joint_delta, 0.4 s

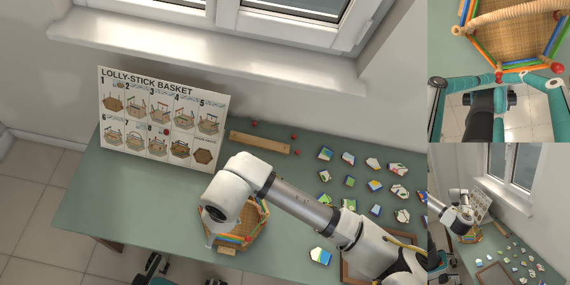R joints 53 39 -82 122 -123 92 21, 301 -64 130, 0 0 -100, -50 -86 0, 13, tips 0 -12 199, 10 6 199, -13 7 199. Torso joints 458. Base. Camera 115 -76 972, 46 12 -88, 36 -93 6

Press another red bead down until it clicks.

R501500501501502501501488t500506500i494497500m505497500 B500500500
